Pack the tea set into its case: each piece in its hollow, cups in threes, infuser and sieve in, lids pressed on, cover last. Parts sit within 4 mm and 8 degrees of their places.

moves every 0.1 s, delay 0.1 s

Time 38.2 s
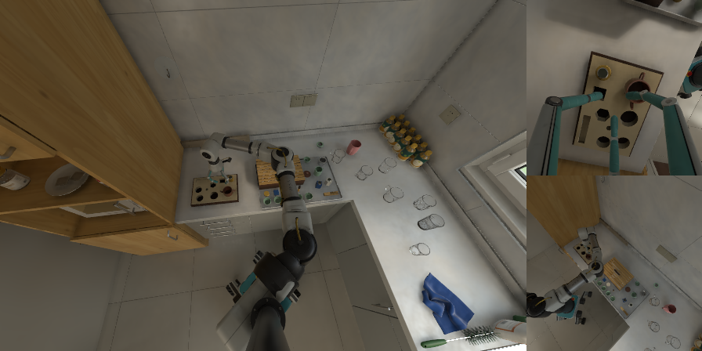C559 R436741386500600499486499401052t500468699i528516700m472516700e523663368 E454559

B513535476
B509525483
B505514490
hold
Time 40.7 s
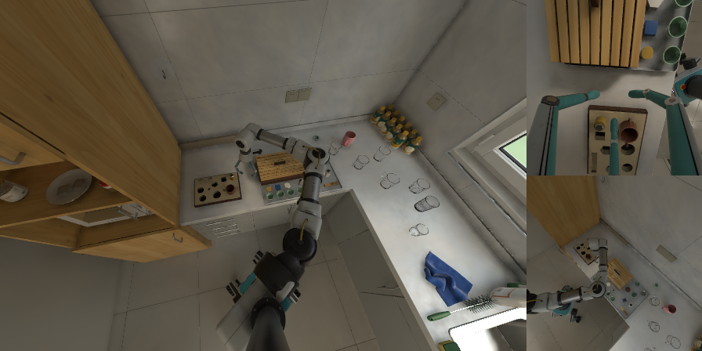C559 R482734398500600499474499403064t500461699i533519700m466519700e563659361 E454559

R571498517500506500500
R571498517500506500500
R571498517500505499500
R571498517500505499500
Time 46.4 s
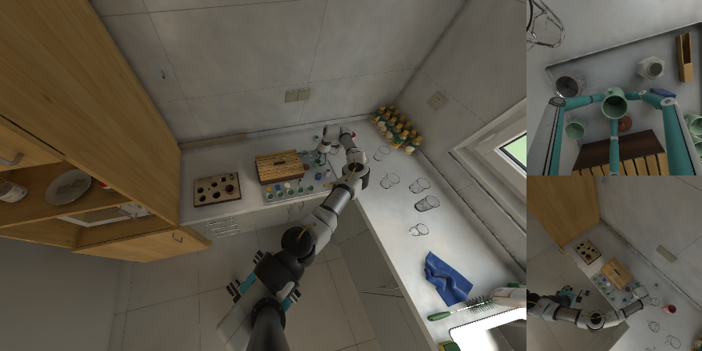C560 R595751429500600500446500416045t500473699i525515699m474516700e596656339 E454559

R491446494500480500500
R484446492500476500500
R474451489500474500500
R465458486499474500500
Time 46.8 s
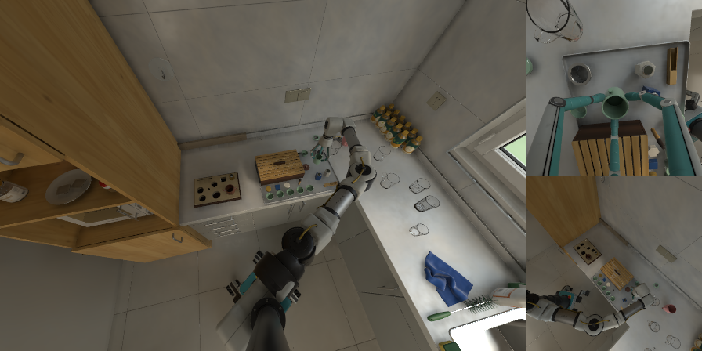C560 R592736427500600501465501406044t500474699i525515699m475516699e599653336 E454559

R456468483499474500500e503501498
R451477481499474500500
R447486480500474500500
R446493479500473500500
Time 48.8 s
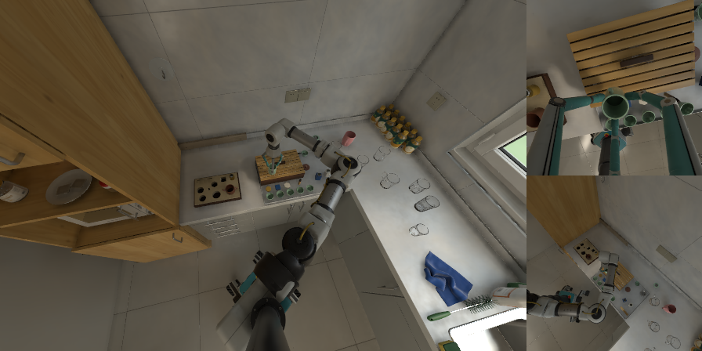C560 R510728398500600500589500454044t500474699i525514699m475516699e583657350 E454559

R445500479500474500500
R446500479500474501500
R446500479500474501500
R446501479500473501500
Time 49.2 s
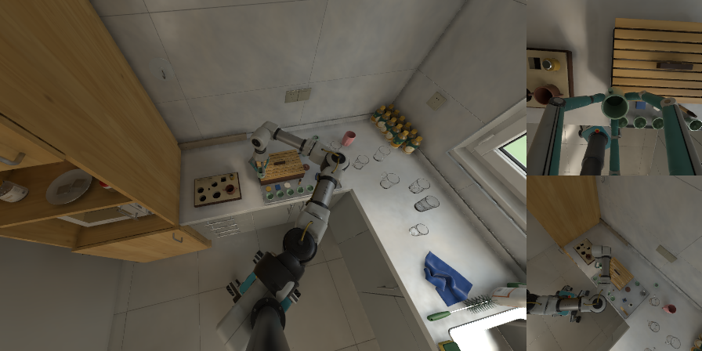C560 R492729392500600500598500481044t500474699i525514699m475515699e572657357 E454559

R445501479501473500500
R445501479501474500500
R445500479500474500500
R445500479500474501500
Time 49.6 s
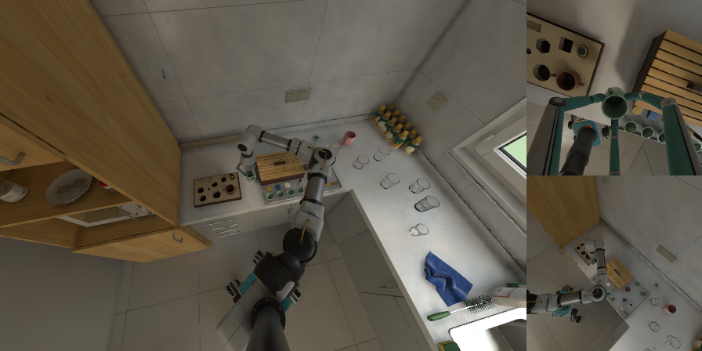C560 R475730386500600500599500510044t500474699i525514699m475515699e559658362 E454559

R445501479500474501500
R445501479500474501500
R445501479500474500500
R445501479501474500500e451501506
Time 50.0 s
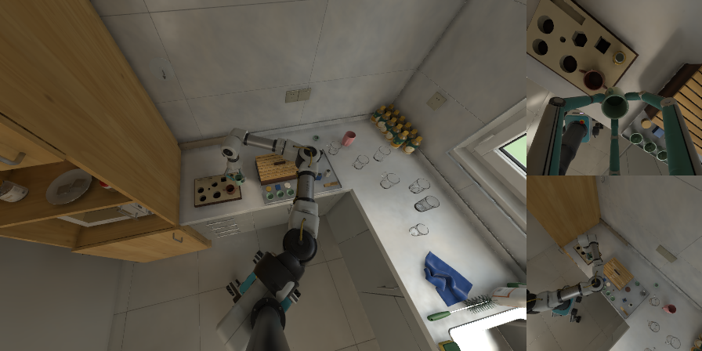C560 R458730380500600499593500538044t500474699i525514699m475515699e544660366 E454559

R445502479501473500500e451501504
R446504479501473501500e451502502
R447509479500473501500e451505500
R449514480500474501500
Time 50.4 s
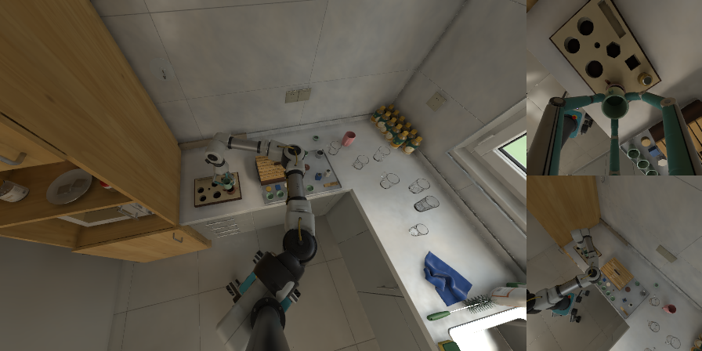C559 R441732374500600500578500563044t500474699i525514699m475515699e528660367 E454559

R454523482500474500500
R462530485500476500500
R474533489501482501500
R485530494501489501500
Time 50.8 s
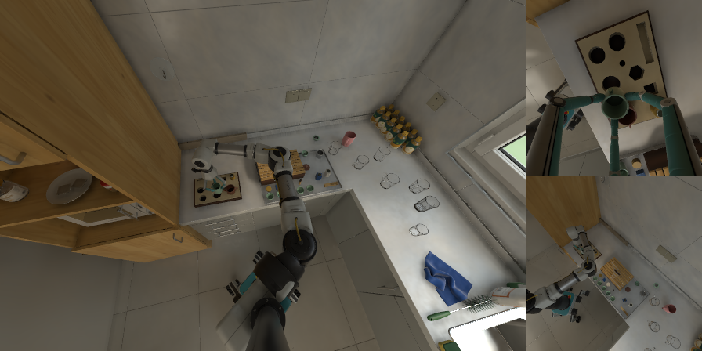C559 R427740369501600499557500582044t500474699i525514699m475515699e515664366 E454559

R494520497
hold
hold
R501500498
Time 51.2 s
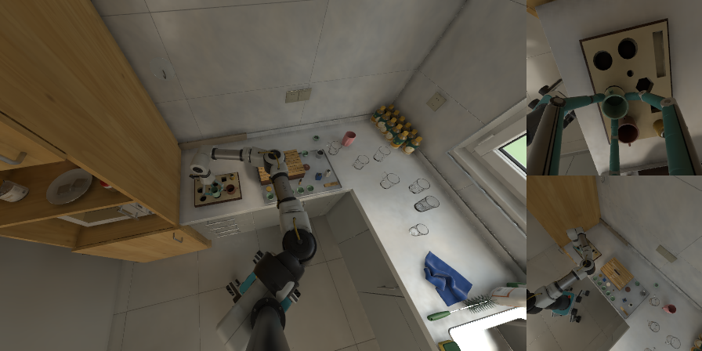C559 R425746369500600500552500586044t500474699i525514699m475515699e514666365 E454559

hold
hold
hold
hold
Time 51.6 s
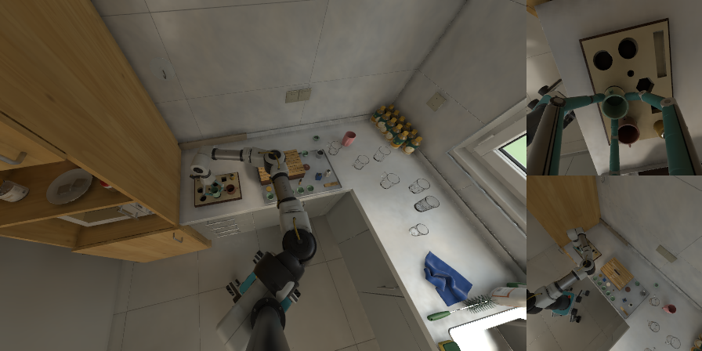C559 R425747369500600500552500586044t500474699i525514699m475515699e514666365 E454559

hold
R501498499t500516497i478489493m522486493
hold
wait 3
R500501499500505500500
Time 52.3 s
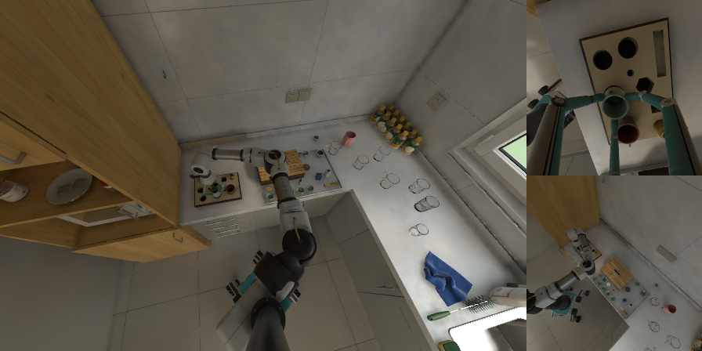C559 R425746369500600500552500585044t500473700i525515699m475515699e514666365 E454559

R500504498500510500500
R500505498500510500500
R500505498
R500509498
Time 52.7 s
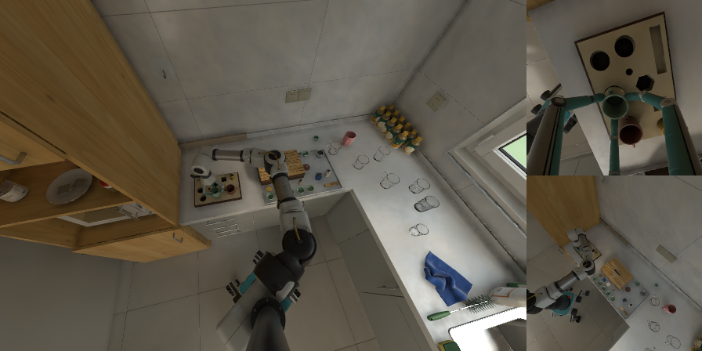C559 R425748369500600500559500581044t500473700i525515699m475515699e514667365 E454559

R500514498
R500515498
R500513499
hold
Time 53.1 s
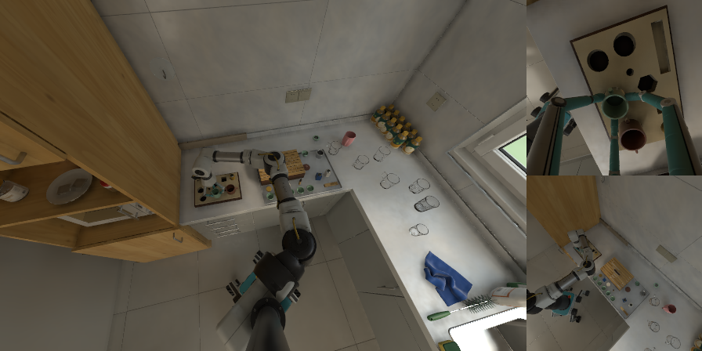C559 R425753369500600500560500580044t500473700i525515699m475515699e514669365 E454559

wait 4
R500500499t500512497i484491495m517490495
Rt500504499i494497499m506496499
Rt500499500i501500500m499500500
Rt500499500i501501500m499501500
Rt500498500i502501500m499501500
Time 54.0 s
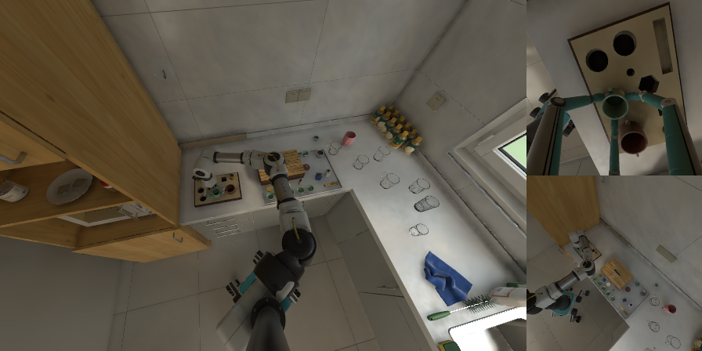C559 R425754369500600500560500580047t500472700i526515699m473516699e514670365 E454559

Rt500498500i502501500m499501500
Rt500493500i504503500m496502500
R500498498t500492500i506503500m493503500
Ri504502500m496502500
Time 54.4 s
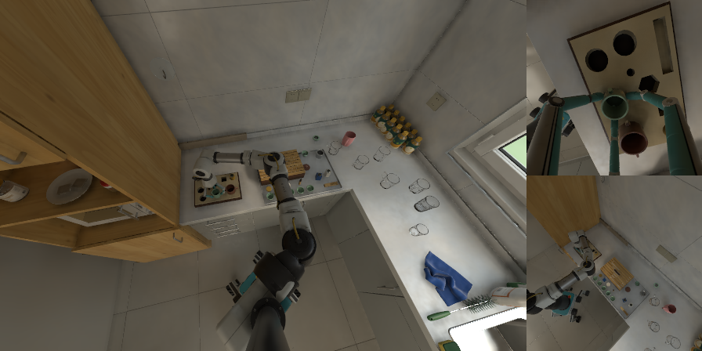C559 R425754369500600500560500580056t500466700i529518699m470518699e514670365 E454559

hold
R500496499
R500485499
R503472499
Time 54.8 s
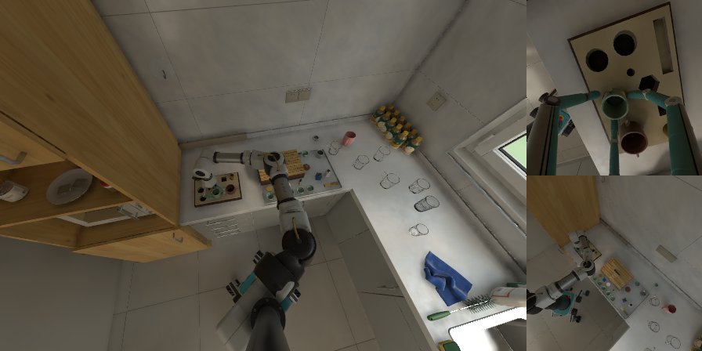C559 R425753369500600500560500580062t500463700i532519699m467519699e514670365 E454559

R517462502500503500500
R534460505500507500500
R550467509500510500500
R562477511500512500500
